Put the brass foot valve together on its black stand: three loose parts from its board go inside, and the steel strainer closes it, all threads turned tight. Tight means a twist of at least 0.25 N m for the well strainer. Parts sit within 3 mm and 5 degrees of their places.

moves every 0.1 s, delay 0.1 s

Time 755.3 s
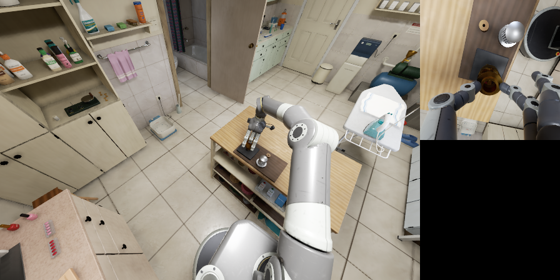C552 R577689403499600496450496414038t500470675i530595676m500530678r470596676e578581315

R501508499
R500506500
R500503500
hold
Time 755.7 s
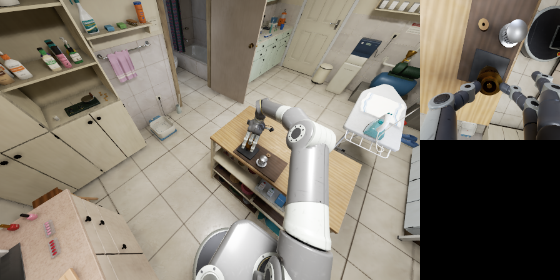C552 R577692403499600496450496414038t500470675i530595676m500530678r470596676e578582315

R500500500
hold
R500500500
Rt500511497r500499500
Rt500505499i500507496m500487496r500507497
R500498500t500494500i500517491m500502499r500517491
R500494500t500486501i500523487m500511500r500522487
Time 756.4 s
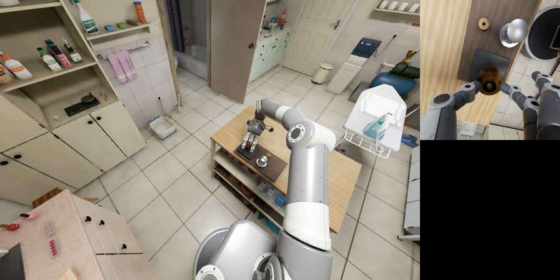C552 R577692403499600497450497414038t500469675i530599674m500530678r470600674e578582315

R501489498t500485501i500519487m500514500r500517488
R506485491500501500500t500489500i500514489m500511500r500512491
R512484482500502500500t500495500r500508493
R517492474500504500500m500501500
